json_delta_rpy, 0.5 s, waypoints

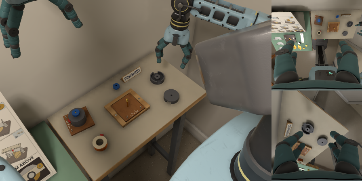R 503 -307 105, -3 17 -99, -82 -57 -7, 68, tips 19 -43 131, 19 42 131, -19 42 131, -19 -42 131. L 486 85 446, 0 0 -100, 0 -100 0, 112, tips 19 66 131, 19 -66 131, -19 -66 131, -19 66 131. Base. Camera 46 187 765, 51 -36 -78, -62 -78 -4

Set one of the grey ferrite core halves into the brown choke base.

{"right": {"position": {"x": 30.3, "y": 40.9, "z": -7.7}, "rotation": {"roll": -9.5, "pitch": -1.9, "yaw": 29.2}, "grip": 0.62, "thumb": {"thumb_x": 0.0, "thumb_y": -0.3, "thumb_z": 0.4}, "index": {"index_x": 0.0, "index_y": 0.3, "index_z": 0.0}, "middle": {"middle_x": 0.0, "middle_y": 0.3, "middle_z": 0.0}, "ring": {"ring_x": 0.0, "ring_y": -0.3, "ring_z": 0.0}}, "left": {"position": {"x": -0.6, "y": -0.1, "z": 0.2}, "rotation": {"roll": 0.0, "pitch": 0.1, "yaw": 0.0}}}
